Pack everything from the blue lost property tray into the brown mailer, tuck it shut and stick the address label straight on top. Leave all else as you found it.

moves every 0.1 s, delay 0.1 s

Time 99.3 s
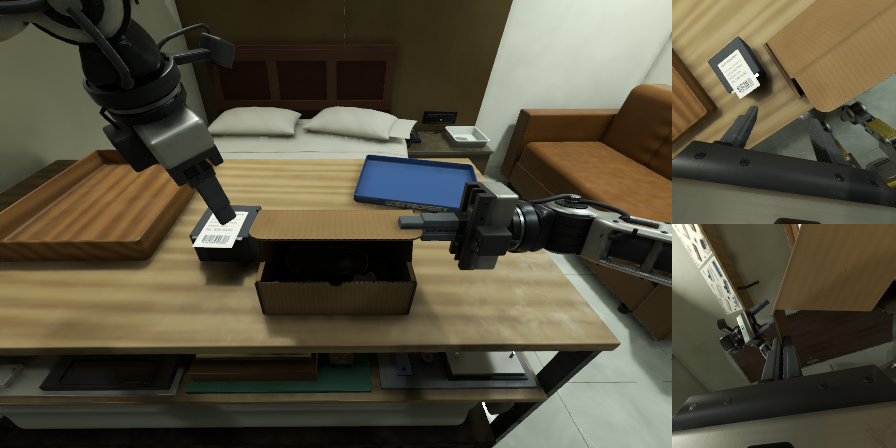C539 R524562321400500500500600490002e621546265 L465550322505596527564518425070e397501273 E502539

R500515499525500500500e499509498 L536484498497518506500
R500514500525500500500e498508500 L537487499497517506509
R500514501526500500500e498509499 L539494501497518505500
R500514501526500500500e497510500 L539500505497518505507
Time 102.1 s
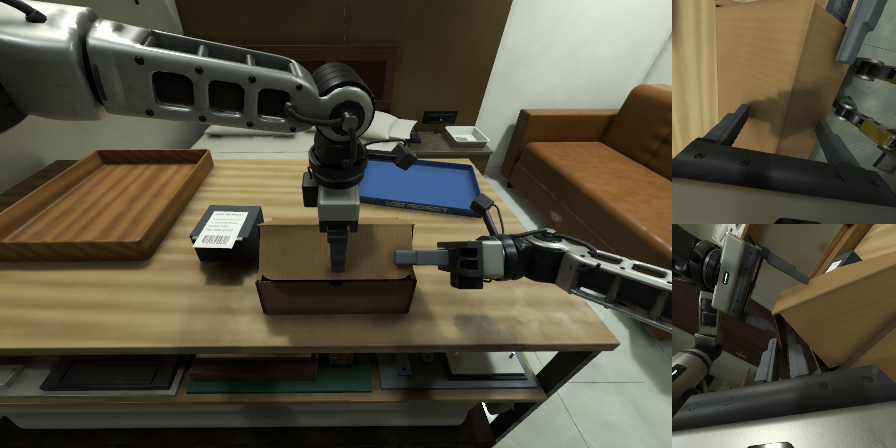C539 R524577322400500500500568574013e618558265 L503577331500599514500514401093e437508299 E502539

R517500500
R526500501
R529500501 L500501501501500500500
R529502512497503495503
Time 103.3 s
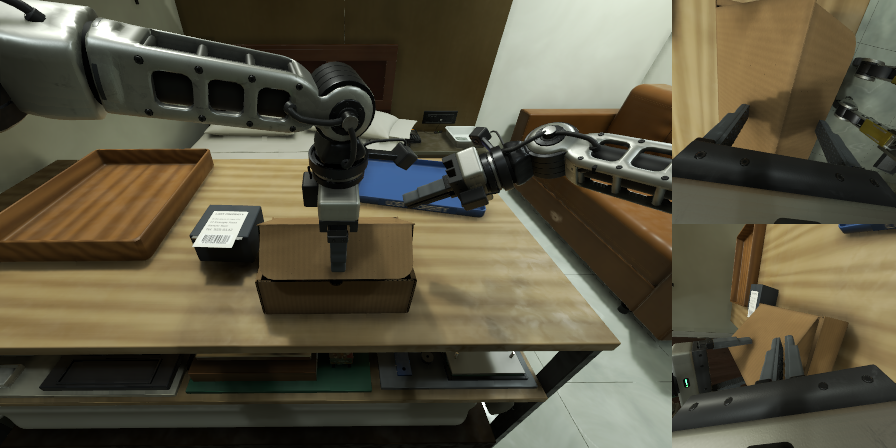C539 R532573356420557521560569540005e611535279 L503577331500599515500515401093e437508299 E502539

R455512530492513481500
R455521525492512482495
R456529519492511483500
R459536514493510485500
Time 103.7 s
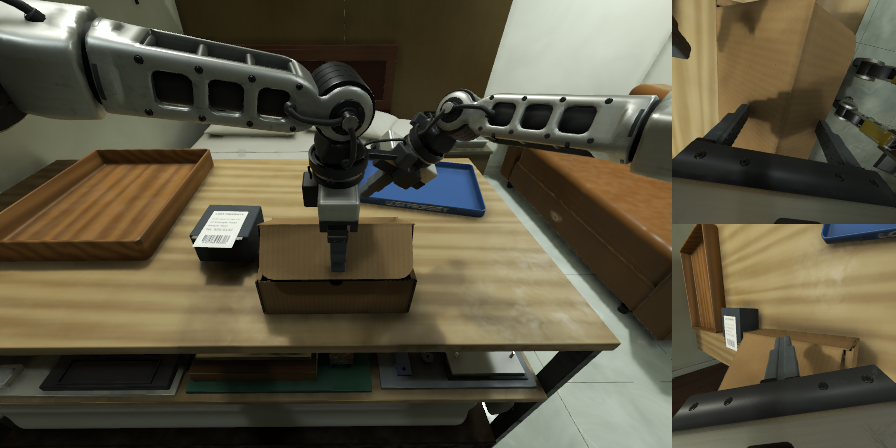C539 R514579368443578525582553520000e588524294 L503577331500599515500515401093e437508299 E502539

R463540510494509487500
R473539504496507491500
R485533497e476510504
R495524493499501499500e494506501
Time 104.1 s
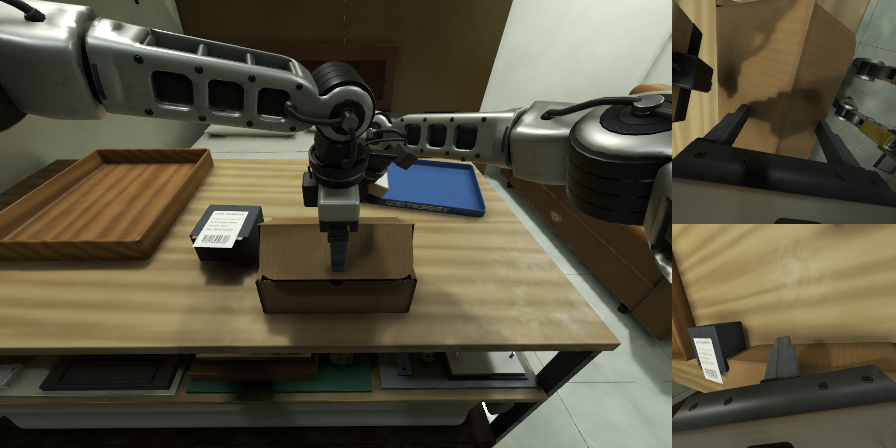C539 R501594372459588525591540506000e564527301 L503577331500599515500515401093e437508299 E502539

R499513492
R500507493
R500503495
hold
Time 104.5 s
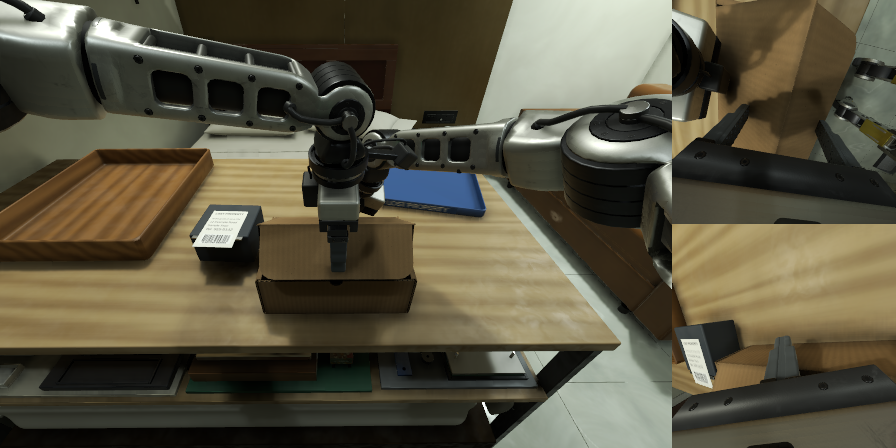C539 R500598370460588525591540505000e563528301 L503577331500599515500515401093e437508299 E502539

hold
hold
L500502503505500500495
L500503504508500500490
L500503504510500500500
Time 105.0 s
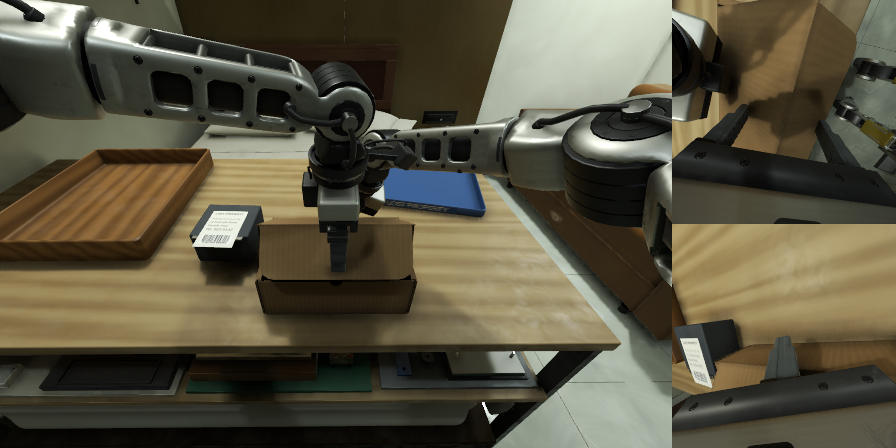C539 R500598370460588525591540505000e563527301 L503577331500599517500517401088e437508299 E502539

L500504504510500500496
L500504504510500500500
L500504504509499500496
L500504504509500500500
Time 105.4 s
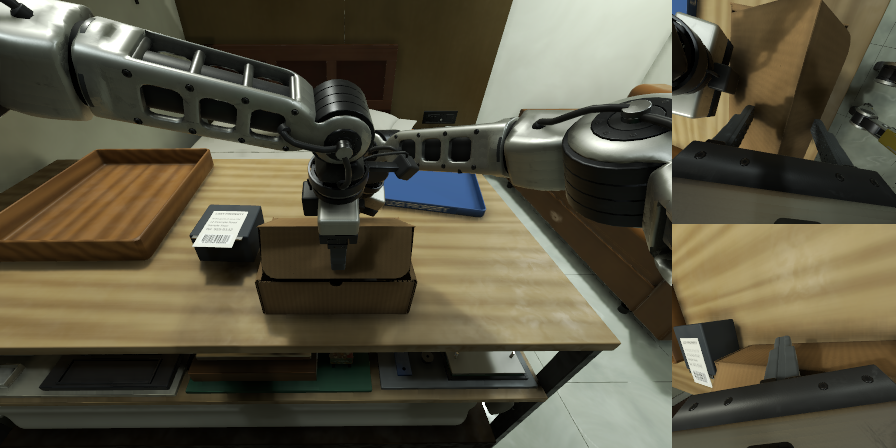C539 R500598370460588525591540505000e563527301 L503578332500595530500530405080e436506298 E502539

L500504504509500500496
L500503503508500500500e503494498
L500503502507500500500
L500505501508500500500
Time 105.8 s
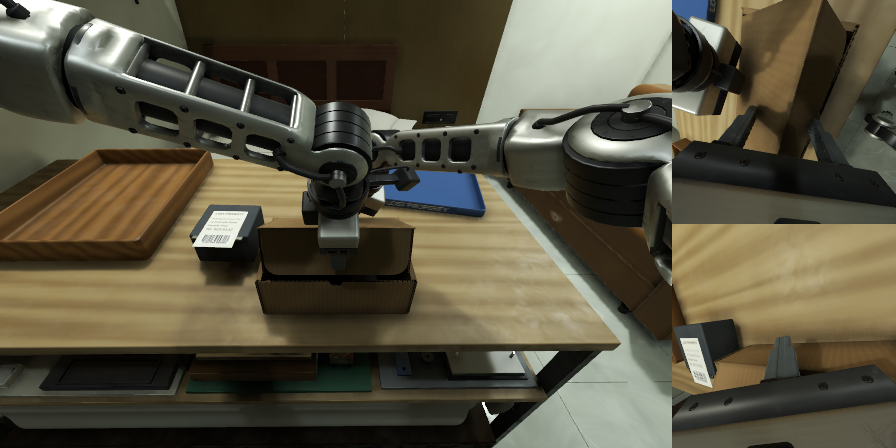C539 R500598370460588525591540505000e563527301 L503579333500591541501541409072e437504297 E502539

L500508499508500500500
L500510498507500501500
L500510498505500501491
L500510498500500500500
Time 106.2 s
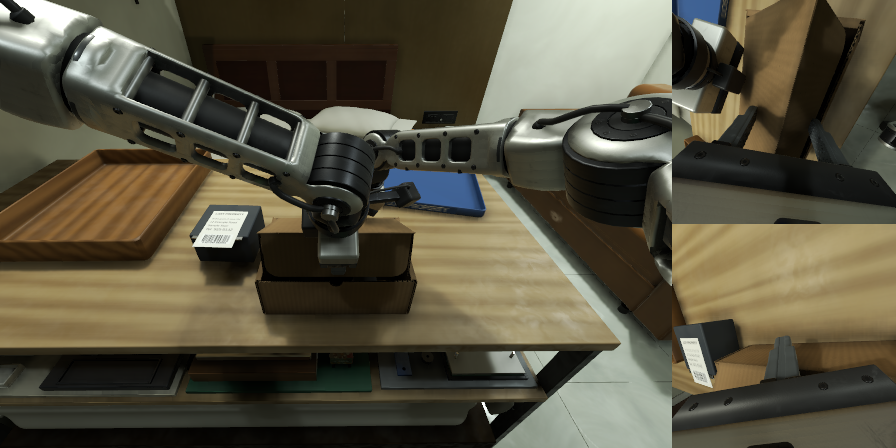C539 R500598370460588525591540505000e563527301 L503582333500586551500551414072e438504297 E502539

L500511496493500500494
L500509495488500500500
L500507494486500500504
L500506493485500499500
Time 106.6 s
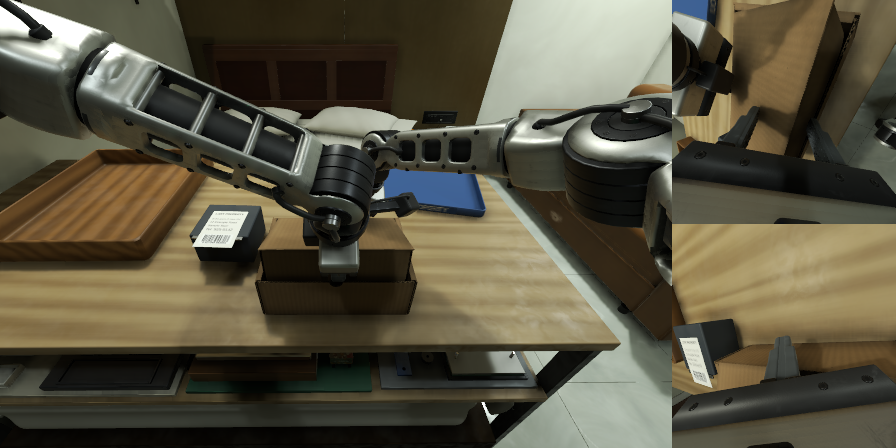C539 R500598370460588525591540505000e563527301 L503585331500589545500545411067e438506298 E502539

L500504492485500500500
L500504493485500500500
L500505494485500500500
L500506496486500500500
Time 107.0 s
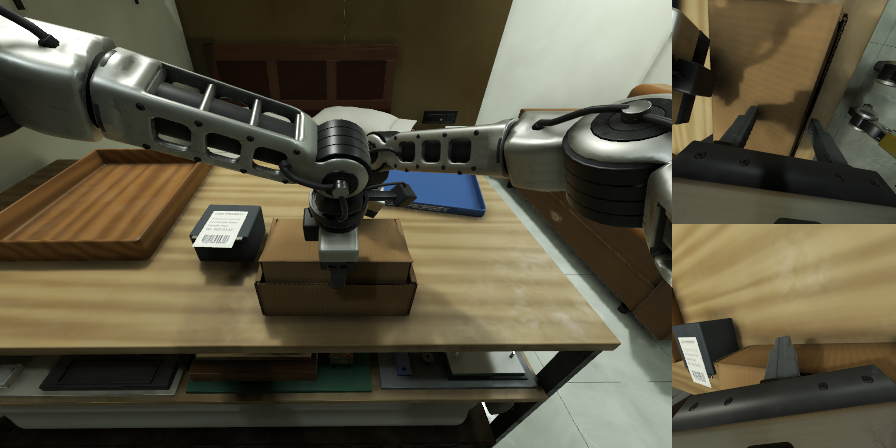C539 R500599369460588524591540505000e563527301 L503586329500597526501526403071e437509299 E502539

L500508496486500500500
L500509496487500500500
L500510497488500500500
L500510498492500500500
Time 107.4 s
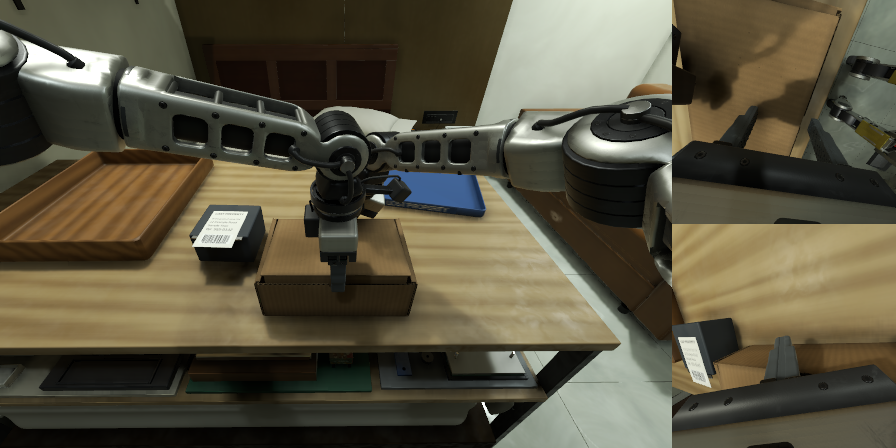C539 R500599369460588524591540506000e563528301 L503589327500600507501507400071e438514301 E502539

L500510499
L500507499
hold
hold
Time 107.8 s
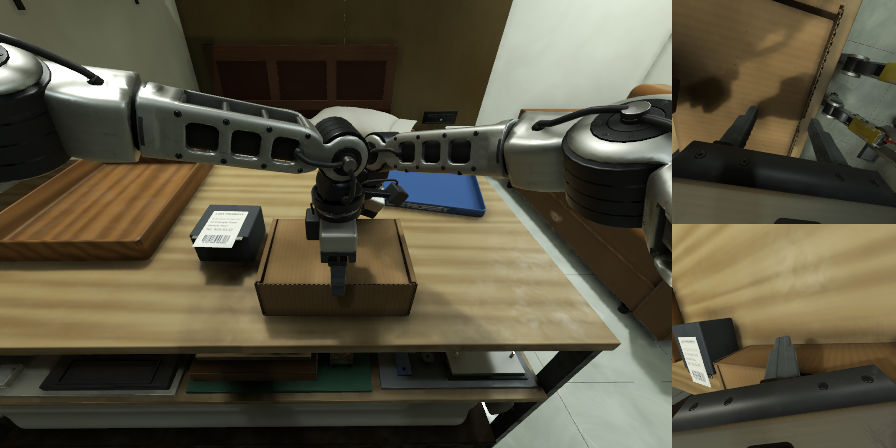C539 R500599369460588524591540506000e563528301 L503592327500600501501501400070e438517302 E502539

R500486503 L500495499
R500472506 L500486499
R503466505501498499500 L498478499500500499500e495487496
R506470498503495498510 L494478498500500498496e490486495
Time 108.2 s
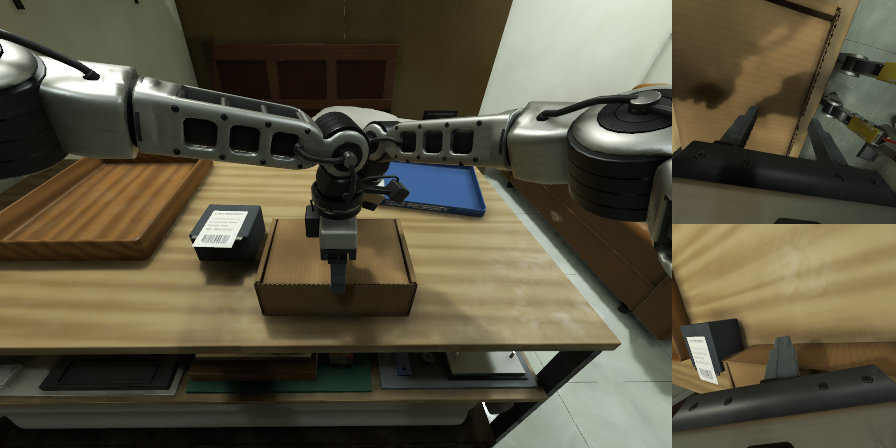C539 R500593370460588524591540506000e563525300 L503589327500600500501500400070e438516301 E502539

R518477481506486496508 L489481496501501497500
R530485465509477493500 L484485494502501496490
R537489455511472492500 L477488490504500494500
R537489451512470492504 L469490488504500492492
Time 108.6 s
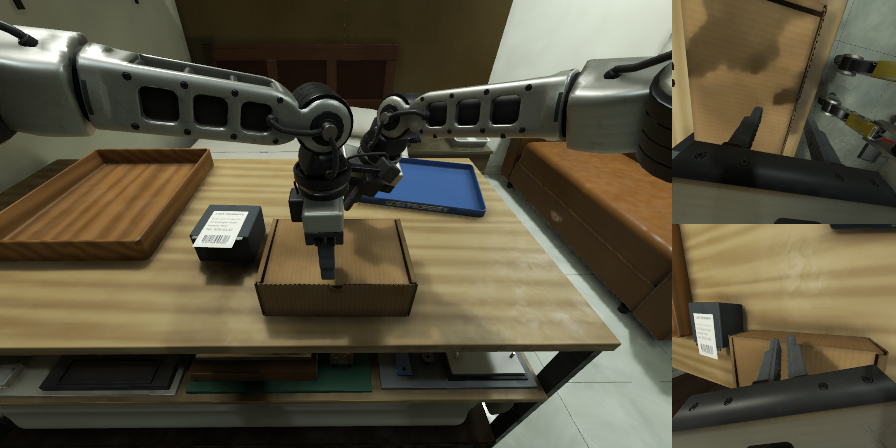C539 R507583363461589524591533526010e574515297 L499581325504600502500502400059e431511299 E502539

R537489450512469491500 L464491487504501491500
R538490450512469491505 L464491487505501491492
R539490450512469491500e547491464 L465491486505501491500
R539489450512469491504e545495460 L465491486505501492493
